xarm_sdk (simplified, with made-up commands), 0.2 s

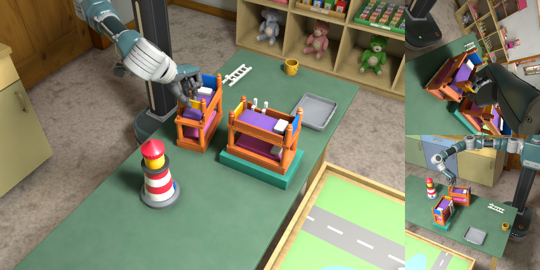R 492 -498 175, 33 10 -94, -27 96 1, 1, tips 15 37 124, 24 53 125, 6 53 125, -10 42 56, -22 41 51. Base. Camera 999 -1113 832, -43 56 -70, 81 58 -3
arm.set_servo_cartesian([492.3, -498.5, 175.2, 179.5, 20.4, -164.6])
arm.set_gripper_position(5)
arm.move_thumb(15.0, 37.4, 124.0)
arm.move_index(23.8, 53.1, 125.2)
arm.move_middle(5.7, 52.8, 125.1)
arm.move_ring(-10.1, 42.2, 56.2)
arm.move_little(-21.8, 41.3, 50.9)
base.move(0.0, 0.0, 0.0)

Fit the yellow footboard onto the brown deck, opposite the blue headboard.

arm.set_servo_cartesian([488.1, -507.1, 162.3, 179.9, 20.5, -164.0])
arm.set_gripper_position(0)
arm.move_thumb(17.0, 58.1, 115.4)
arm.move_index(21.7, 43.2, 121.1)
arm.move_middle(5.4, 43.9, 120.8)
arm.move_ring(-10.6, 41.7, 56.8)
arm.move_little(-21.4, 41.3, 50.9)
base.move(-0.1, -0.1, 0.0)
